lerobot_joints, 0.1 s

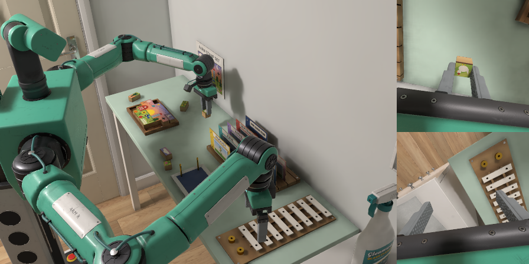R joints 90 60 -78 94 -89 102 -146, 600 -399 221, 0 0 -100, 0 100 0, 110. L joints 83 59 -87 98 85 -86 62, 599 368 89, 1 0 -100, -40 92 -1, 26. Torso joints 566. Base. Camera 393 -1112 1004, 9 82 -57, 99 -15 -6
{"right_j1.pos": 90.1, "right_j2.pos": 60.0, "right_j3.pos": -77.5, "right_j4.pos": 94.2, "right_j5.pos": -89.0, "right_j6.pos": 102.4, "right_j7.pos": -145.7, "right_grip.pos": 100, "left_j1.pos": 83.1, "left_j2.pos": 59.1, "left_j3.pos": -87.5, "left_j4.pos": 97.6, "left_j5.pos": 85.4, "left_j6.pos": -86.2, "left_j7.pos": 62.1, "left_grip.pos": 24, "t1.pos": 566.1, "forward.pos": 0.0, "left.pos": 0.0, "turn_left.pos": 0.0}

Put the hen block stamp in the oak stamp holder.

{"right_j1.pos": 90.1, "right_j2.pos": 60.0, "right_j3.pos": -77.5, "right_j4.pos": 94.2, "right_j5.pos": -89.1, "right_j6.pos": 102.4, "right_j7.pos": -145.7, "right_grip.pos": 100, "left_j1.pos": 81.6, "left_j2.pos": 67.7, "left_j3.pos": -86.7, "left_j4.pos": 105.8, "left_j5.pos": 85.4, "left_j6.pos": -85.9, "left_j7.pos": 61.1, "left_grip.pos": 15, "t1.pos": 566.1, "forward.pos": 0.0, "left.pos": 0.1, "turn_left.pos": 0.0}
